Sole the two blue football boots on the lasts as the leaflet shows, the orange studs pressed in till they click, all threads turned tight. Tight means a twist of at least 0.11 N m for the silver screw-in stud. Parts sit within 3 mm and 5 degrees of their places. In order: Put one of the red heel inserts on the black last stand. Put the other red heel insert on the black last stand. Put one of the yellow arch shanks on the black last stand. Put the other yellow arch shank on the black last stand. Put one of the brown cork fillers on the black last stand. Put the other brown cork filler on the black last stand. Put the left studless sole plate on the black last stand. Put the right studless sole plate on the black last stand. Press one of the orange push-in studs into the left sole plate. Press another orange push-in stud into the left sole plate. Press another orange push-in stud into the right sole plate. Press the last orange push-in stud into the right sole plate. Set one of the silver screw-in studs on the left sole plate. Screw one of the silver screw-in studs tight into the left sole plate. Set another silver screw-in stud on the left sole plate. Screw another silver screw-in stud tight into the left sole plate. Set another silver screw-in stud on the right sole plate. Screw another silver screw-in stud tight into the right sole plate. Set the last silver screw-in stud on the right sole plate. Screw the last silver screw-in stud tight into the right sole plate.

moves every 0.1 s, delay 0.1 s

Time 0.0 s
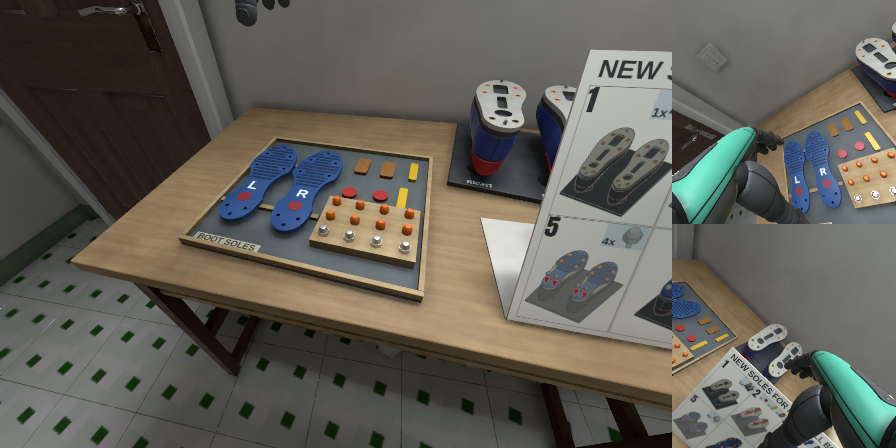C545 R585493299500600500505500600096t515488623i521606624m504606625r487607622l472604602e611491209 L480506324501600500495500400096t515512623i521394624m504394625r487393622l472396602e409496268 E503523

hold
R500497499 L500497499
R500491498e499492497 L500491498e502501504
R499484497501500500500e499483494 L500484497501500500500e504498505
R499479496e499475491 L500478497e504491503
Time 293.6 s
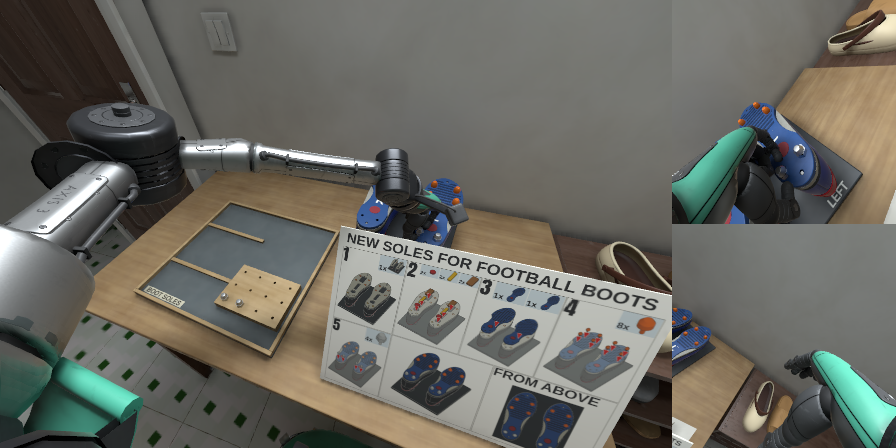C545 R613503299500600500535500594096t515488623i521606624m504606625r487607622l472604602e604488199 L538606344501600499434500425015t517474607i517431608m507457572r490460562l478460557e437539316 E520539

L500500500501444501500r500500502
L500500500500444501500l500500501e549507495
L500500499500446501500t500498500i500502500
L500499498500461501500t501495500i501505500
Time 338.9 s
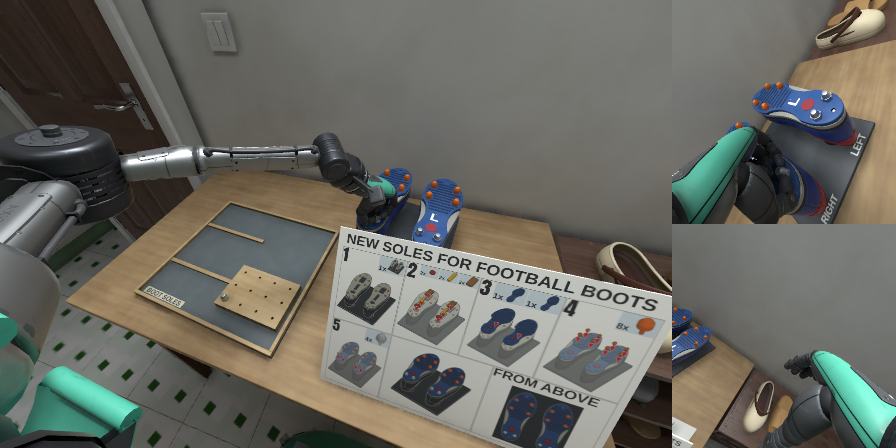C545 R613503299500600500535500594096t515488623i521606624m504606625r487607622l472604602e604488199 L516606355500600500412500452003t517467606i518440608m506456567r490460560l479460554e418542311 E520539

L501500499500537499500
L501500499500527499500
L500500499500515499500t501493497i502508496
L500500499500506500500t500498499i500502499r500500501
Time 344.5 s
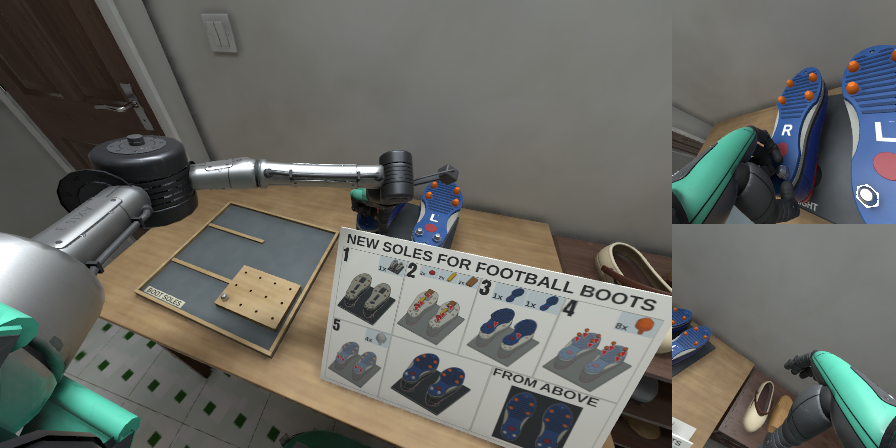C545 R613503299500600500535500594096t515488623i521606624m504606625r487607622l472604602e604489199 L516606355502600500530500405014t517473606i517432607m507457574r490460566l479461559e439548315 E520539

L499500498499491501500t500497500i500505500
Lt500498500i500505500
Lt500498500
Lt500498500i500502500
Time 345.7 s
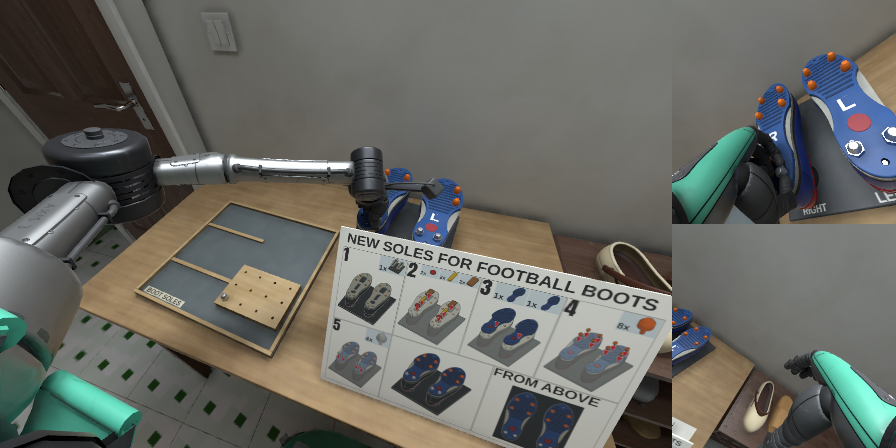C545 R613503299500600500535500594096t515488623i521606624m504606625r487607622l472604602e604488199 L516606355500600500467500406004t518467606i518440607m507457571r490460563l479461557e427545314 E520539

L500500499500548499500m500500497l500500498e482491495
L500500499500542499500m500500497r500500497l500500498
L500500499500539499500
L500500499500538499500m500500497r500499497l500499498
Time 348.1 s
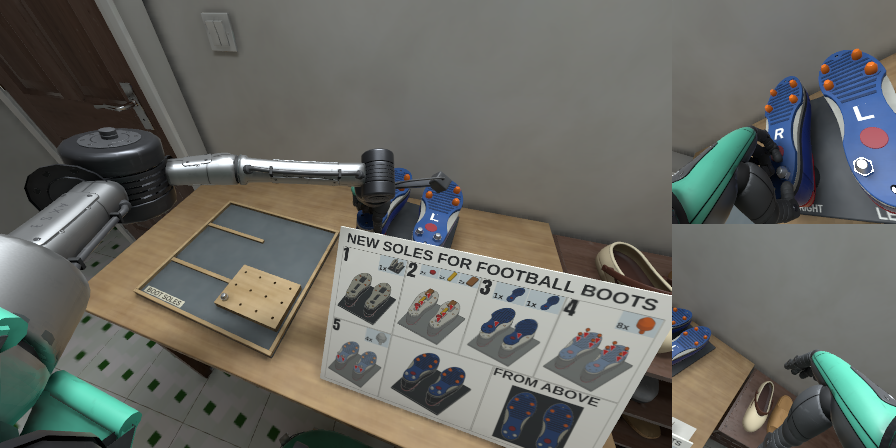C545 R613503299500600500535500594096t515488623i521606624m504606625r487607622l472604602e604488199 L516606355502600500506500400015t517474606i517431608m507457574r490460565l479461560e430545314 E520539

L500500498500466502500t501496500i501505500
L500500499499483502500
L499500499499494501500t500497500i500505500
Lt500498500i500505500
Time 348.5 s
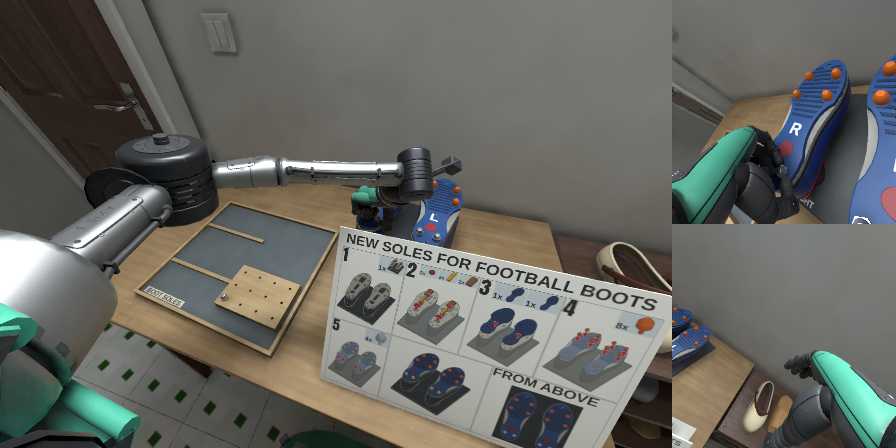C545 R613503299500600500535500594096t515488623i521606624m504606625r487607622l472604602e604488199 L516606355501600500546500411009t518471606i518436608m507457574r490460566l479461560e443548315 E520539

Lt500498500i500505500
L500500500500506500500t500498500i501505500
L500500500500527500500t500497500i500499500
L500500500500546500500t500497500e460491498
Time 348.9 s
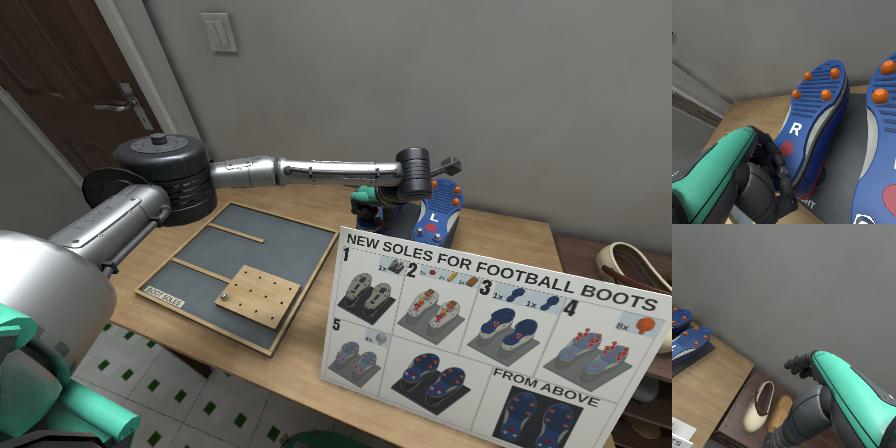C545 R613503299500600500535500594096t515488623i521606624m504606625r487607622l472604602e604488199 L516606355501600500539500408005t517468607i518440608m507457574r490460566l479461560e443548315 E520539

L500500500500554500500t500498498i500504498m500500499
L500500500500555499500t501495497i502509496m500500497r500500497l500500498
L500500500500554499500t501492495i503513494e463493491
L501500499500552499500i502512494m500500497r500500497l501500497
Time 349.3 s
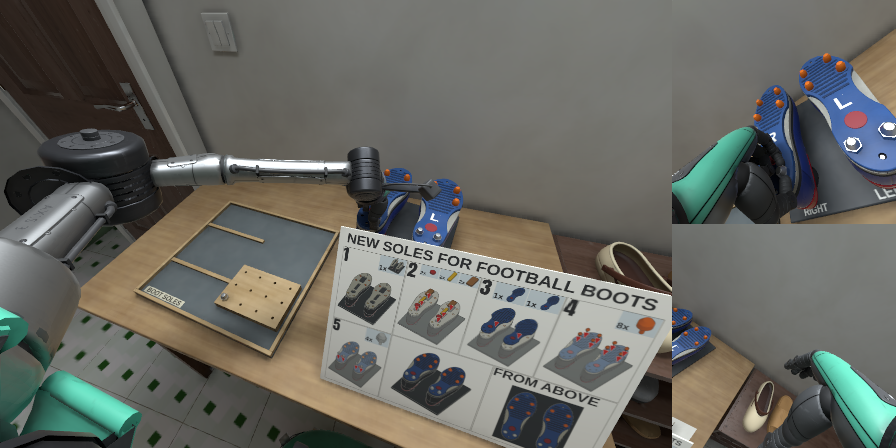C545 R613503299500600500535500594096t515488623i521606624m504606625r487607622l472604602e604488199 L516606355500600500463500407003t518467606i518440608m507457572r490460564l479461559e426545313 E520539

L501500499500547499500t501491495m500500497r500500497l501499497e485490496
L500500499499541499500m500500497r500500497
L500500499500538499500m500500497r500500497l500500498
L500500499500538499500m500500497r500500497l500500498
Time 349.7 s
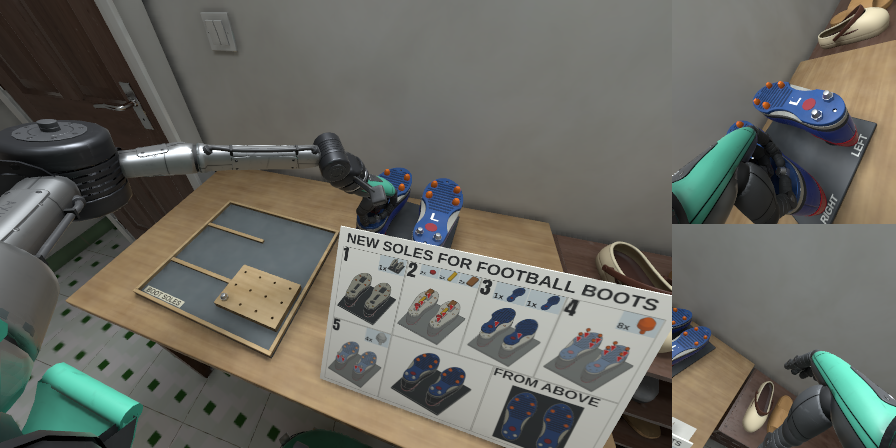C545 R613503299500600500535500594096t515488623i521606624m504606625r487607622l472604602e604488199 L516606355500600500413500450003t517467606i518440608m507457569r490460561l479460555e418541311 E520539

L500500500500538500500
L501499499500534500500m500500497r500499497l500499498
L501499499500524499500
L501499499500513499500t501494498i502507497r500500499l500500499
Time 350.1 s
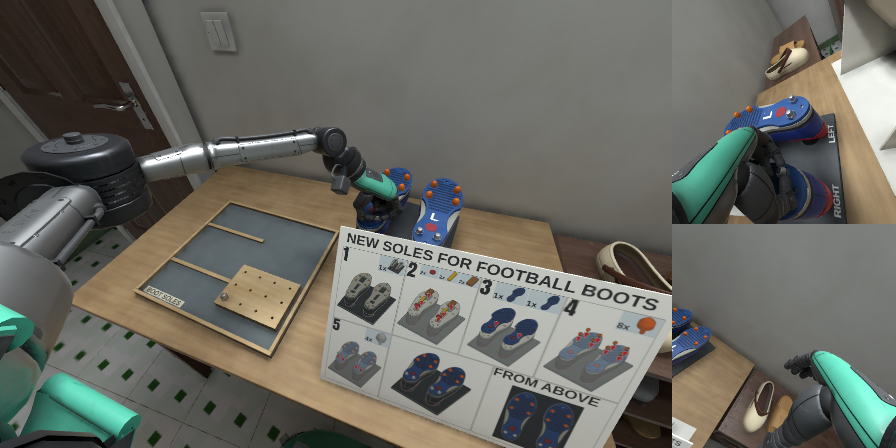C545 R613503299500600500535500594096t515488623i521606624m504606625r487607622l472604602e604488199 L517606355500600500400500499003t517467606i518440608m507457565r490459558l479460553e422545312 E520539

L500499499t500499499i500501499m500500501r500501501l500501501
Lt500501500i500499500m500500502
Lt500502500i499498500
L500500500500495500500t501503501i500498500
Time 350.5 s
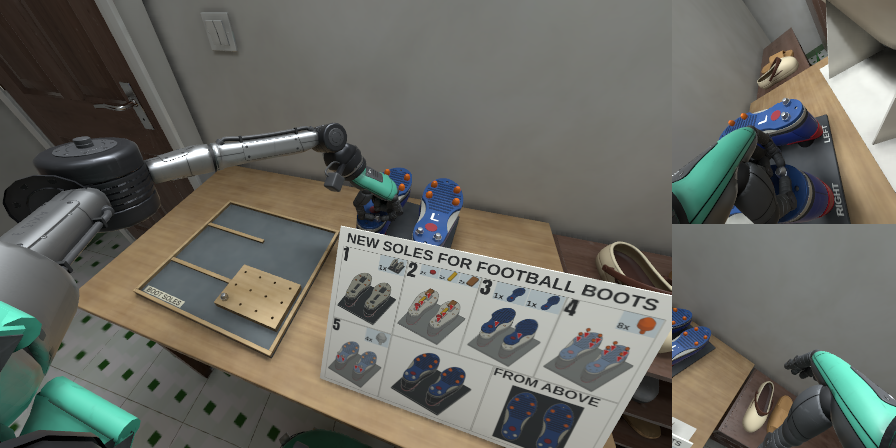C545 R613503299500600500535500594096t515488623i521606624m504606625r487607622l472604602e604488199 L517606355501600500400501506005t517468606i518439608m507457566r491460558l478460553e424547313 E520539

L500500500500480501500t500503501i499497500e490489498
L499500500501466501500t500506501i499493500m500500502r500500502l501500502
L498500500501461500500i499493500m500500505r500500503
L499500499500462500500t500503500m500500506r500501503l500500502e491498497
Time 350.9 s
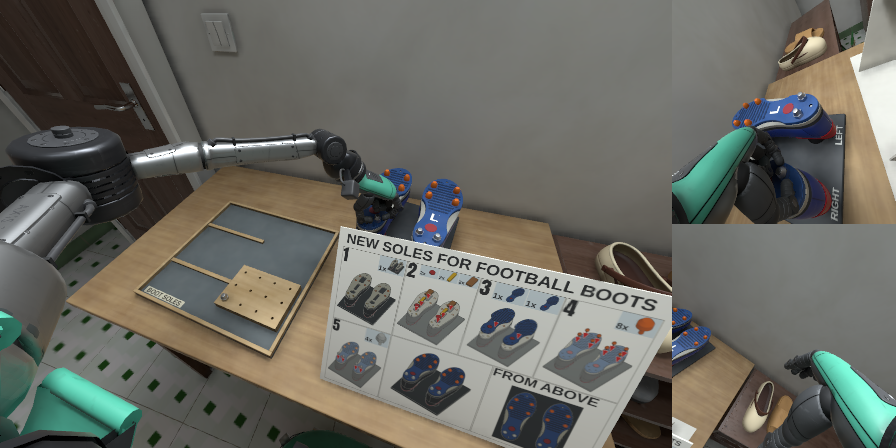C545 R613503299500600500535500594096t515488623i521606624m504606625r487607622l472604602e604488199 L516606355500600500404500472012t517472607i517435608m507457568r491460559l479461554e420543312 E520539

L500500499499462500500t500500499i500497500r500500502l500500502
L500500500500458500500i500499500m499500503r500500502
L500500500501453500500r500500502l500500502
L500500500500449500500i500501500r500500502
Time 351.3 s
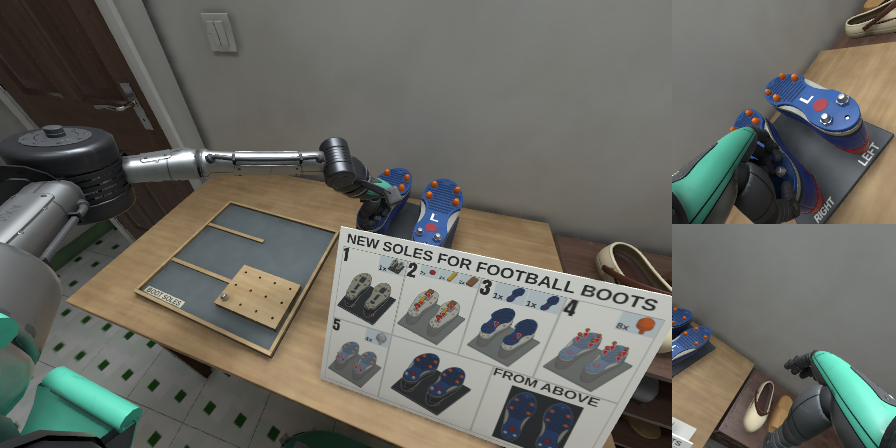C545 R613503299500600500535500594096t515488623i521606624m504606625r487607622l472604602e604488199 L516606355501600500436500423015t517474606i517431607m506457573r491461563l479461557e419543311 E520539

L500499500500446500500r500500502l500500502
L500500500500445501500
L500500499500444502500i500501500r499499501e549508507
L500500498500452502500t500496500i500505500r499499502l500500501
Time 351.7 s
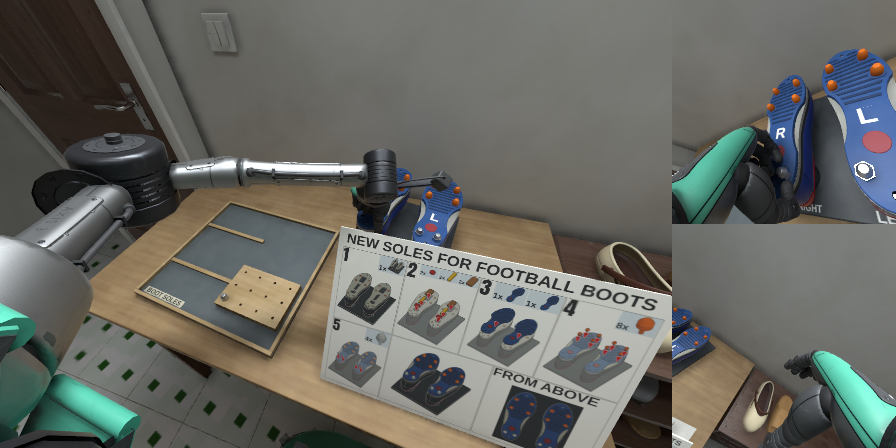C545 R613503299500600500535500594096t515488623i521606624m504606625r487607622l472604602e604488199 L516606355502600500510500400014t517474606i517432607m506457574r491461565l478461559e431547314 E520539

L501499499500470501500
L500500499499486501500t500496500i500505500
L499500499499495501500i500505500
Lt500498500i501505500
